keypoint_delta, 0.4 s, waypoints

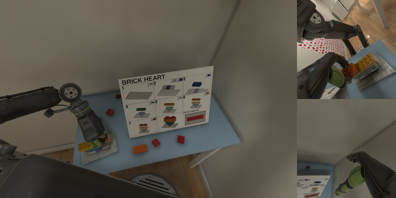R 249 101 442, 0 100 -1, 25 1 97, 96, tips 15 -12 123, 21 106 124, 4 106 125, -13 107 122, -28 104 102. L -203 549 203, 20 98 6, -39 2 92, 26, tips 15 -26 124, 24 -67 125, 6 -68 125, -10 -43 56, -22 -41 51. Base. Camera 650, 0 80 60, 100 0 0

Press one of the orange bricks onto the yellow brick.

R500500500500500500500500500 L500517500506500484493500515t506459481i497522492m499520492r500500500l501500500 B500500500
